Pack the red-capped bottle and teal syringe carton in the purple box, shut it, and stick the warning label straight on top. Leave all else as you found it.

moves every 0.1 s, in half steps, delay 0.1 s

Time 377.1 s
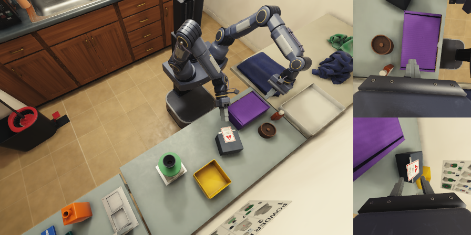C563 R564714347515550415509413451045e509624413 L624702378471594481446500584000e614635462

R506506489 L500500503
R511512477
R511520464
R509522459
R505520463 L499498501
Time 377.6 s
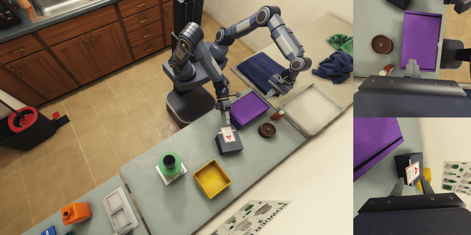C563 R566718342514550415509413451045e513627409 L624702378471594481446500584000e614635462

R503514473
R502508487
hold
hold
R499498501500500500460
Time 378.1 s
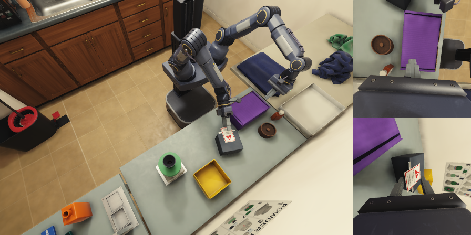C563 R567721337515550415509413451045e515629407 L624702378471594481446500584000e614635462

R499498501500500500460
R499498501500500500460
hold
R499498501500500500468
hold
hold
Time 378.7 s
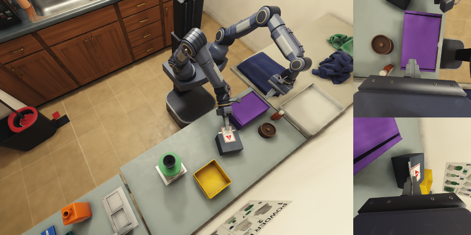C563 R567721337515550415509414450000e515629407 L624702378471594481446500584000e614635462

hold
hold
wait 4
R499498499
hold
hold
